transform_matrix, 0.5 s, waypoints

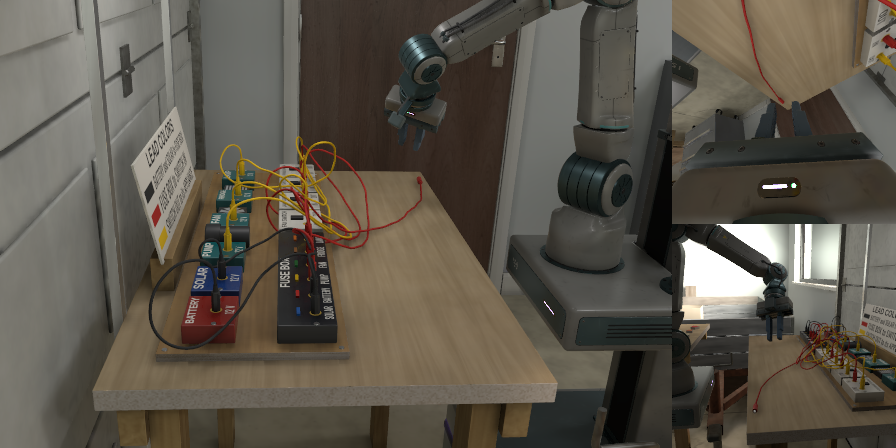R 410 -122 927, -6 -57 -82, 88 -41 23, 22. Base. Camera 672 1223 1266, -8 -93 -36, -100 7 3
matrix: 0.466 0.883 -0.056 0.410 0.709 -0.410 -0.574 -0.122 -0.530 0.227 -0.817 0.927; gripper: 0.022
base: 0.000 0.000 0.000

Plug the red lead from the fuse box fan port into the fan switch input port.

matrix: 0.046 0.996 -0.080 0.348 0.573 -0.092 -0.815 -0.272 -0.818 -0.009 -0.575 0.821
